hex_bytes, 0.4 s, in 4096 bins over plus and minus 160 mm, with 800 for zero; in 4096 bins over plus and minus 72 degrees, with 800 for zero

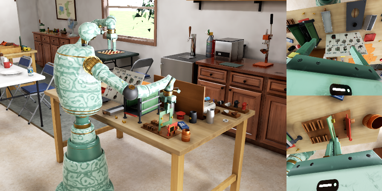R 155 717 1865, -5 100 4, 70 6 -71, 3. L -248 373 2347, 0 100 0, -41 0 91, 110. Base. Camera 872, 0 31 95, 100 0 0

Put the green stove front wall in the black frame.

79360B5967F980F91FFF0800800800800800800000800800800
